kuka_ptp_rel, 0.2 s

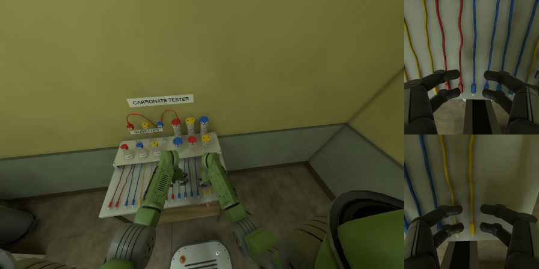R joints -15 -4 24 81 135 126 -119, 453 -99 21, 0 0 -100, 0 -100 0, 28, tips 18 -22 130, 18 22 130, -18 22 130, -18 -22 130. L joints -16 -23 78 37 144 110 -110, 465 92 59, 1 1 -100, 1 -100 -1, 38, tips 18 27 131, 18 -27 131, -18 -27 130, -18 27 130. Torso joints 739. Base. Camera 112 -11 826, 68 -9 -73, -13 -99 0

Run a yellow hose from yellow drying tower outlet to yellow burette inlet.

R: PTP_REL {A1 -0.04, A2 0.87, A3 -2.06, A4 -1.28, A5 2.32, A6 -3.91, A7 2.37}
R: GRIP(22.6)
R: SET_thumb({thumb_x 0.0, thumb_y 1.9, thumb_z 0.0})
R: SET_index({index_x 0.0, index_y -1.2, index_z -0.1})
R: SET_middle({middle_x 0.0, middle_y -1.2, middle_z 0.0})
R: SET_ring({ring_x 0.0, ring_y 1.2, ring_z 0.0})
L: PTP_REL {A1 -0.01, A2 -0.09, A3 0.05, A4 0.06, A5 -0.01, A6 0.01, A7 0.01}
